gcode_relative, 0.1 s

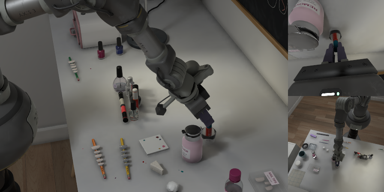R 651 -105 836, 50 9 -86, -18 98 0, 15. Camera 249 -1151 1709, 17 80 -58, 97 -23 -4

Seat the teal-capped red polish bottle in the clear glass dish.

G91 G1 X0.0 Y0.0 Z0.0 A0.0 B0.0 C0.0 S27.6
